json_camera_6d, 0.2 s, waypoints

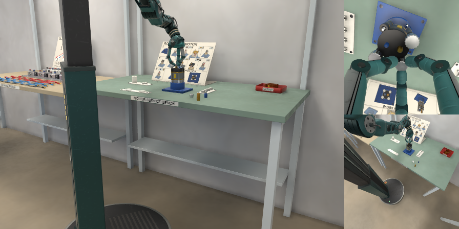R 26 -293 1692, 0 96 26, -72 -18 67, 16, tips 0 -16 151, 13 8 150, -15 9 151. Base. Camera 1166, 0 -96 -26
{"arm": {"position": [0.026, -0.293, 1.692], "rotation": [-0.695, 0.191, -0.693, -0.719, -0.180, 0.671], "gripper": 0.016, "thumb": [0.000, -0.016, 0.151], "index": [0.013, 0.008, 0.150], "middle": [-0.015, 0.009, 0.151]}, "base": [0.000, 0.000, 0.000]}

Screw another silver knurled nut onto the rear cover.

{"arm": {"position": [0.026, -0.293, 1.693], "rotation": [-0.690, 0.195, -0.697, -0.724, -0.184, 0.665], "gripper": 0.002, "thumb": [0.000, -0.008, 0.147], "index": [0.003, 0.002, 0.145], "middle": [-0.001, 0.001, 0.143]}, "base": [-0.001, 0.000, 0.000]}
